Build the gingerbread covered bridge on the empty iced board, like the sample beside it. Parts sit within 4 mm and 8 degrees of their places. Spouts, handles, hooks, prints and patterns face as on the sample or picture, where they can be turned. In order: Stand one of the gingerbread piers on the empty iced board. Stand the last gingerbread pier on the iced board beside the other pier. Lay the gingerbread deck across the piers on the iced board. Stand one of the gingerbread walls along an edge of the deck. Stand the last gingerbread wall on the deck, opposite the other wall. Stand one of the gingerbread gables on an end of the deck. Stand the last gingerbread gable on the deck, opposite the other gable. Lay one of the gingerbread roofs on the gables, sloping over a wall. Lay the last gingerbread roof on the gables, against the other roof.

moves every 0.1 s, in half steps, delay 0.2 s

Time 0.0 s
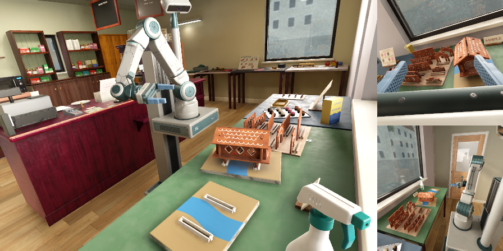C520 R476540465597507476475528407110e453470526

hold
R500494500
R500482500e500482500
R500466500e498466498
R500454500e500454500
R500446500e507452505
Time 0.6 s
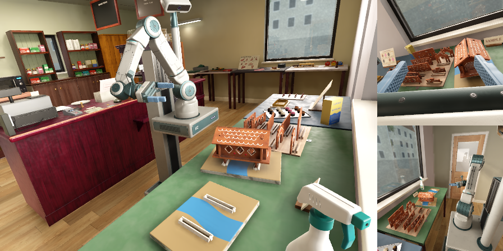C520 R476537465597507476475528407110e454468527

R500448500e505454503
R500454500e500456502
R500460500e498458498
R500458500e500456500
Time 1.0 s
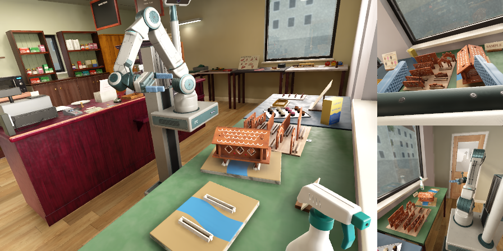C520 R476526465597507476475528407110e454459527

R500458500e500458498
R500468500e493462495
R500484500e493476495
hold
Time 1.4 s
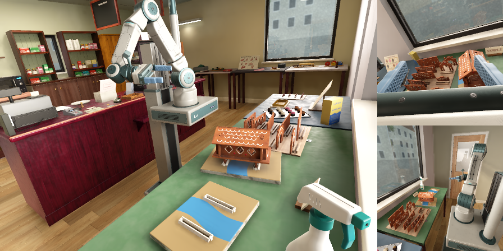C520 R476518465597507476475528407110e454450527

hold
hold
hold
hold
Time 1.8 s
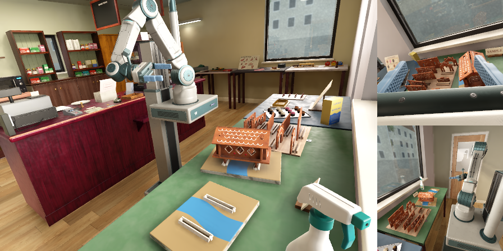C520 R476517465597507476475528407110e453447526

B497500493
B492500481
B486500464
B480501449
B475501437
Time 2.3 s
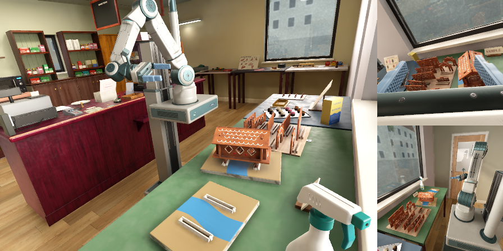C520 R473517465596507474474528408110e452447528

R496500503 B472502429
B470502425
B469502422
B469502424
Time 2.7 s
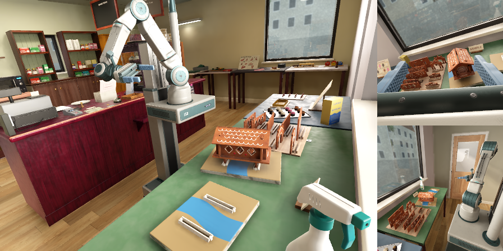C520 R450517473591507459459528413110e439447538

B471502427
B474502435
B478501447
B484501461
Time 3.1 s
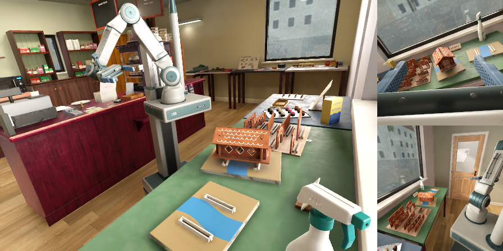C520 R421517490580507440441528424110e425447555

R502500498 B490501476
R503500495 B497501489
B507500495
B520500490
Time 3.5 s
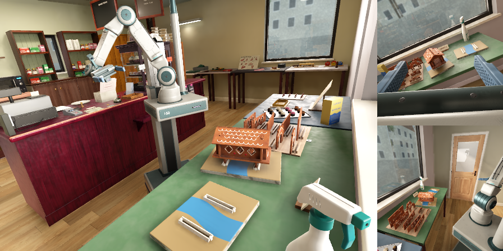C520 R407517502572507431432528432110e418447566

B534500480
R502500498 B546499471
B556499464
B563498460
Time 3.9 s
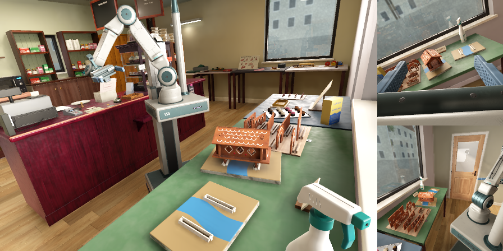C520 R408517496570507429430528434110e421447560

B566498459
B566497459
B563498462
B558498465
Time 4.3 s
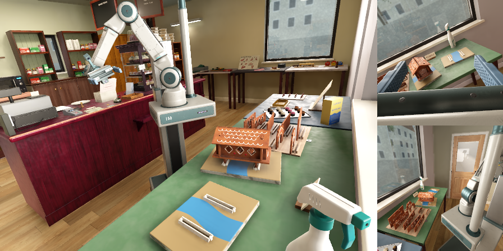C520 R409517479562507422424528442110e428447542

B549498471
B538499476
B525499486
B511500495
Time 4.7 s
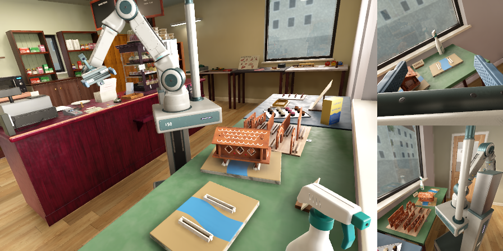C520 R407517462554507416418528450110e433447522

R500500502
hold
hold
hold
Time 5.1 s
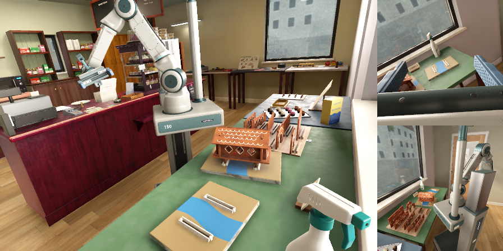C520 R407517458551507415417528452110e434447517

hold
hold
R509502484501496506460
R518506466503492514460
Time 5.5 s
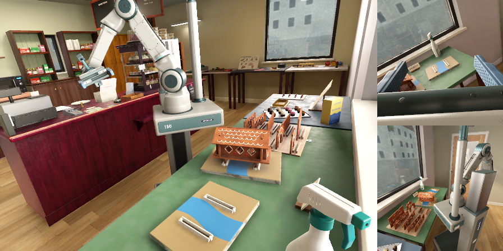C520 R407517458552507415417528452110e434447517

R531512441504486522460
R538518425504482528460
R545520418504478532460
R547522419504476532487
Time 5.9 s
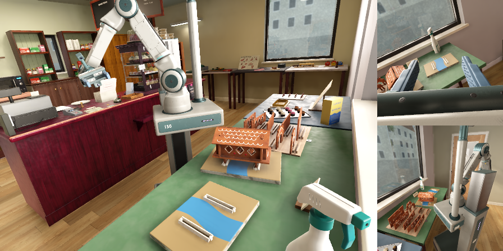C520 R410518451555513418417522448064e436446514

R559524431504474532500
R576526442504474532500
R593528455504474530500
R603530467504472528500
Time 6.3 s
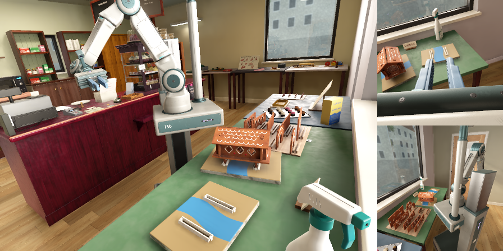C520 R420523435564528429425506435020e438445506

R610532478501472526500
R611532484501472526500
R615532491503472524500e548486494
R615530495502472522500
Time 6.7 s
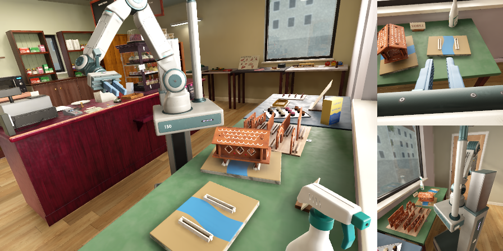C520 R441529427569544443439493421020e448441501

R615530501502474520500
R615530503502472518500
R613530506501472516500
R612530508501474516500
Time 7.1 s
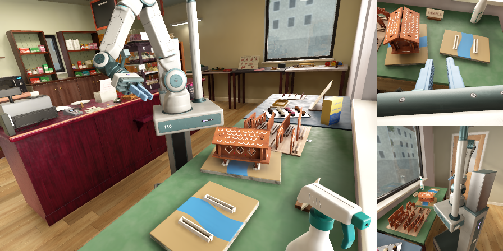C520 R465535426571556457457486411020e458439500

R615530511501474514500
R615530513501472514500
R611530514503472514500
R611532516503470514500
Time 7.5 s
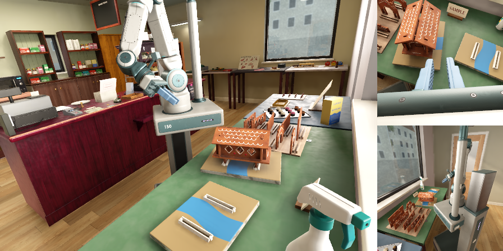C520 R489542427571564472477483404020e466438498

R612534520502468512500e489506464
R609534525500468510500e482512453
R606536528502468510500
R605538534502464512500
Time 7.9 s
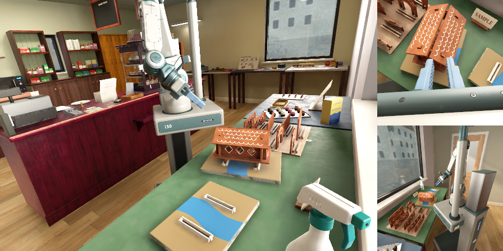C520 R512549431569572488500484401020e467438493

R601540537504462511500
R595542544504462509500
R582544551504462507500
R569546557505460505500
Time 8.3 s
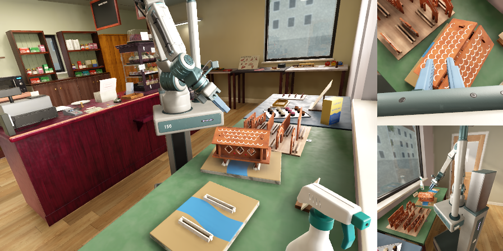C520 R534557437564577507526487404020e465443478

R549548570505460505500
R532552577507460503500
R512554589507460503500
R499556594509460502500
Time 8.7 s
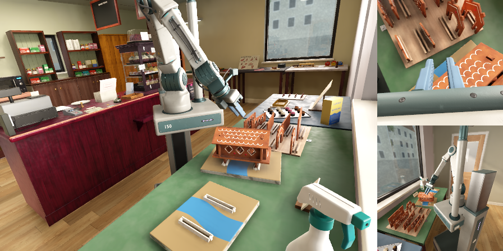C520 R549566449555579526552491415020e472450462

R491556596508462500500
R490556592508464498500
R494550569506474499500
R499542543504486499500
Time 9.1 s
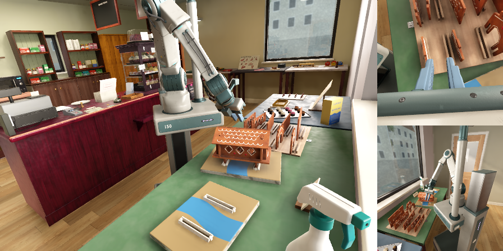C520 R550578468544578545574496433020e478458450

R500524520502494500500
R499508506
hold
hold
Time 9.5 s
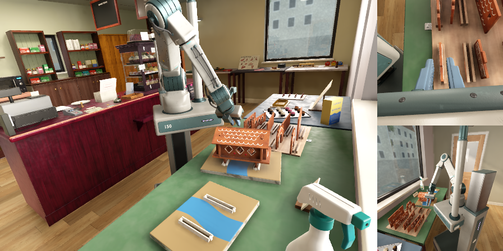C520 R550587479539576553582498443020e483466442

hold
R503514504500502502500
R508528509499504504500
R513548514
R514558520500502502500
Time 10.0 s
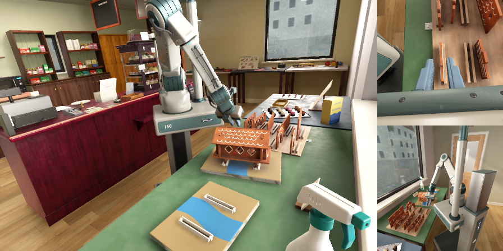C520 R550588479538576552582498443020e484467441

R511552516
R508534511
R504518507
R501508504498500500486
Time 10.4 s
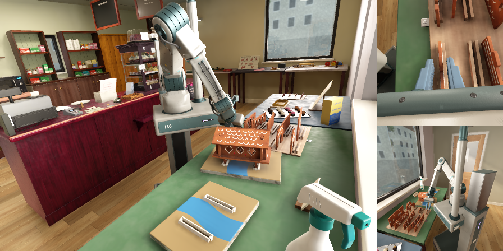C520 R552598482538576552581500441020e489478433

hold
R500502500
hold
R500502500500500500497
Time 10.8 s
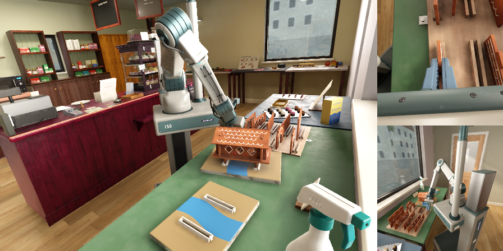C520 R553601483538577551581499441005e490480432

hold
hold
R500486500500500500508
R500466500
R500436502
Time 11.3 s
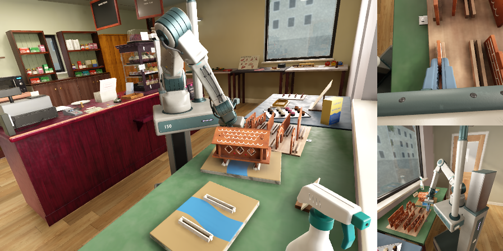C520 R553601483538577551581499441004e490481431

R498414498e477414566
R493400487500504500500e462404583
R488398470502510500500e451408592
R479410445502520500500e443422589
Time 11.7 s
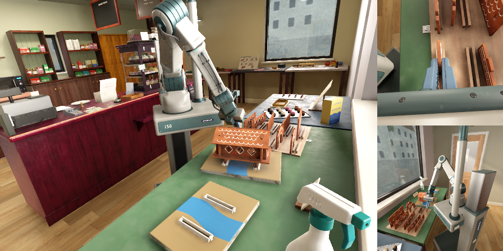C520 R553589483538577551581499441005e487468440

R472424424502528500500e443440583
R465434409502532500500e450454573
R464440403500532500500e463462567
R463450399500534500500e470472553
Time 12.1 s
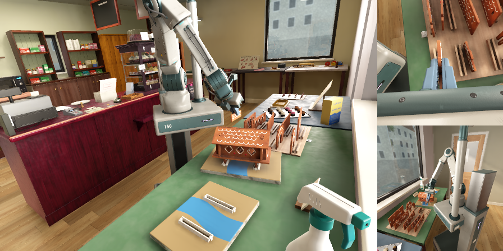C520 R549571473544577546573499431005e477452459

R461458396500536500500e475482538
R458468392500538500500
R457474390500538500500
R457482390500538500500
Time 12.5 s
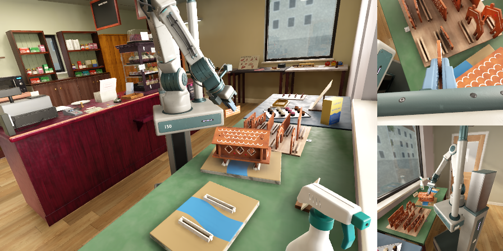C520 R541560452554577535554500416005e470446470

R457486390500538500500
R455492389498540500500
R455494389498540500500
R455498389498538500500
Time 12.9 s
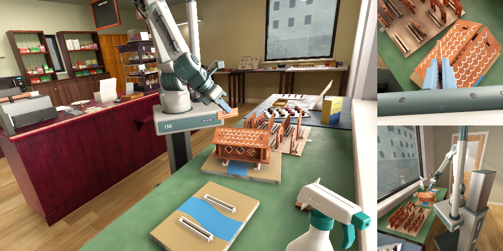C520 R532555430561577519530500405005e466446470

R455502387500538500500
R455510389500538500500e476526464
R455514389500538500500e478528462
R453520391498538500500e482530461
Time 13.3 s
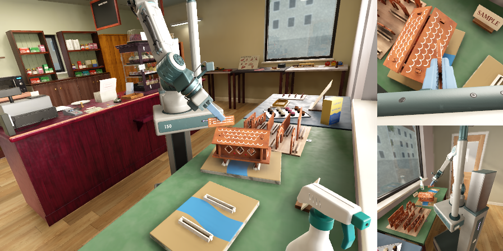C520 R522555407564577502503500400005e462449466

R453528391498538500500e485534458
R456538395498538500500e486540452
R457544399500536500500e488544449
R458554404500534502500e487550446
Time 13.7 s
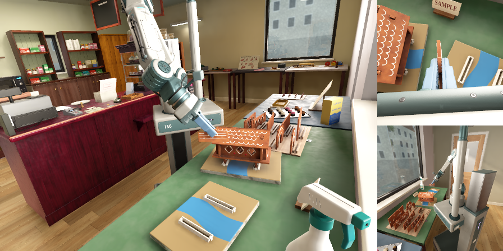C520 R513559384562577484476500403005e458456457

R459564410498532502500e488556443
R462572414498530500500
R463576418498530500500
R468578425500528500500
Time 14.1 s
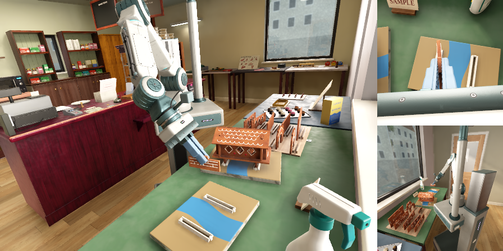C520 R504570364556577470453500412005e456466446

R473576436500524500500
R483564458498516500500
R492548479
R497524495
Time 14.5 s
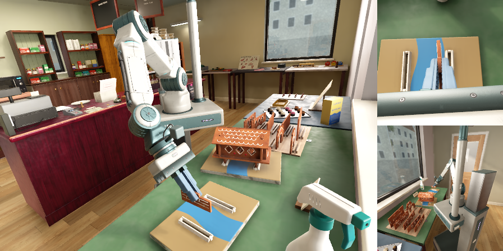C520 R497585348550577460437500422005e455480435

R500508500500500500500
hold
hold
hold
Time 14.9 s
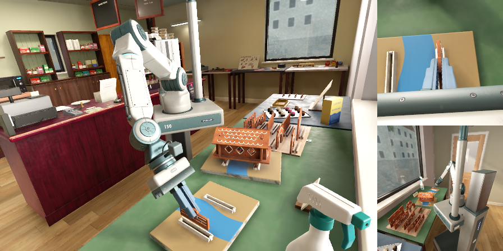C520 R495592345548577458435499424005e453485432

hold
R500510498
R498520498500502498500
R498526498
R498522500
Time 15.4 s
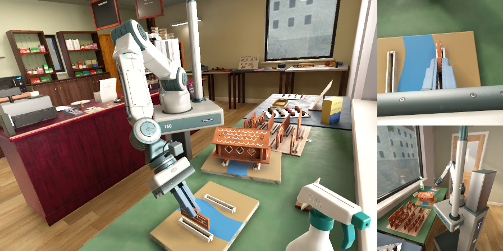C520 R495592346548577458435499424005e453486432

R500518500
R500516500
R500510500
hold
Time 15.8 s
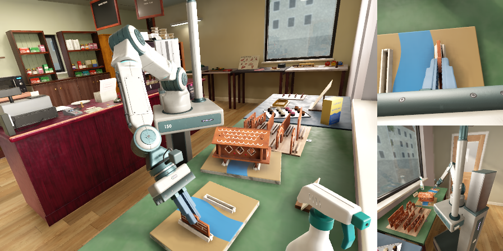C520 R495597345548576457434500425005e451490430

hold
R500500500500500500515
hold
hold
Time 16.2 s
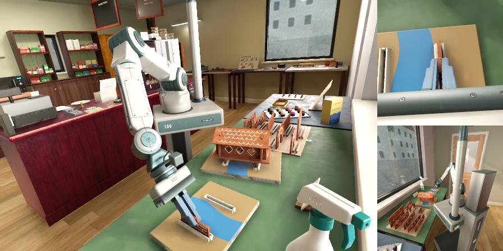C520 R495598345548576457434500425005e451491430

hold
R498490502
R497474505
R493448506
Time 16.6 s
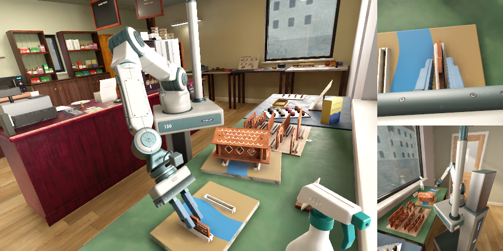C520 R495598345548576457434500425020e451491430

R491422508
R502408520500492502500
R523406542502482502500
R543418563502474502500
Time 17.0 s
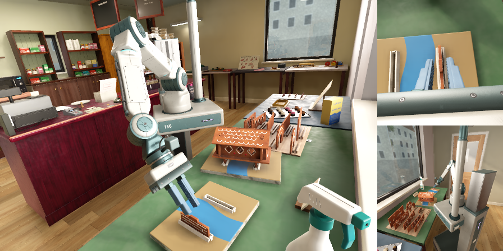C520 R494586347548576457434500425020e452483434

R554428577502468500500
R558436586502464500500
R559444590502462502500
R562454594500460502500e513458542
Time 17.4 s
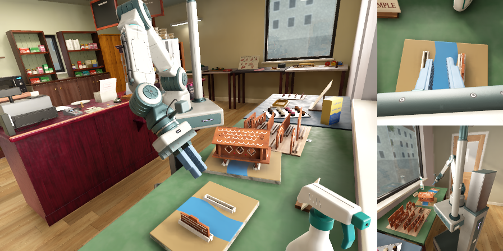C520 R503570360555577468450500414020e457468443

R564464595500458502500
R560472596502458500500
R562478596502460500500
R562486596500460502500
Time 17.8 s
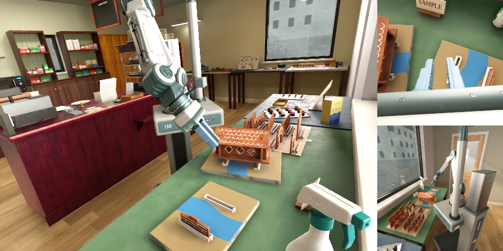C520 R515560379560578484476499403020e461459452

R562490596500460502500
R560494596500458502500
R558498594500458502500
R558502594500460502500
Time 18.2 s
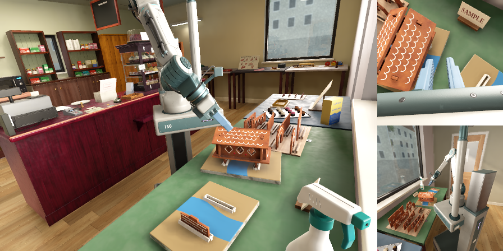C520 R528558399561579502504499400020e465454458

R558506594500460502500
R558510594500460502500
R558516594500460502500e523504491
R558526594500460500500e525510483
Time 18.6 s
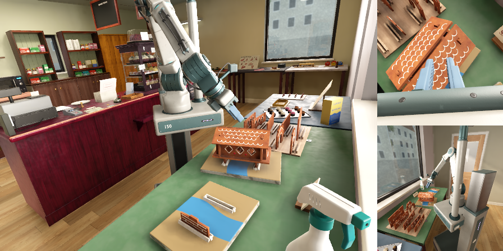C520 R540558419557580519533499406020e471451460

R556534593500460500500e532516475
R555544591500460502500
R554554587500462502500
R549564582500466500500
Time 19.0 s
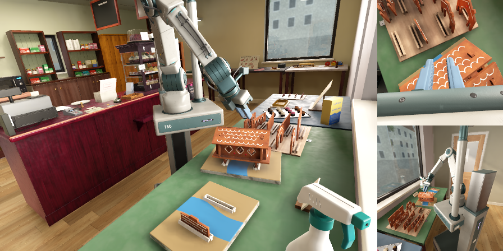C520 R552564438549580534558499419020e476453457

R546572578498468500500
R543576573498468500500
R543578569498470500500
R534568556500478500500
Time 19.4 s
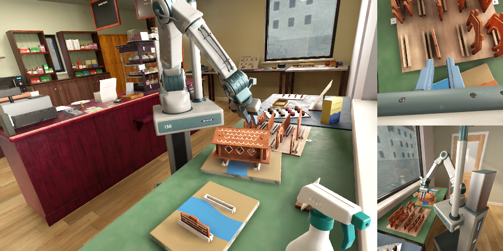C520 R563578455538581545577500436020e487460449

R522554540500486500500
R513534524
R504516509498498500500
R500502502
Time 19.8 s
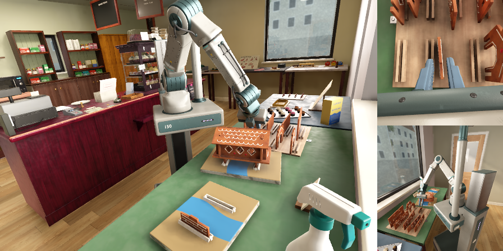C520 R569591466531581550585500448020e500471441

hold
hold
R503508504
R504516507
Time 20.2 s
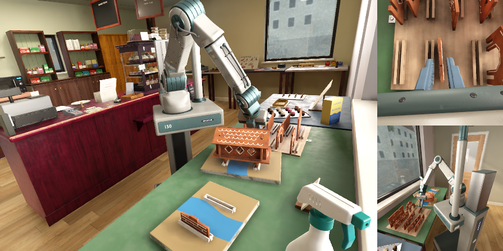C520 R570592466530582549585500448020e502472441

R506528511500498502500
R509536514
R509532514500500500500
R506522509
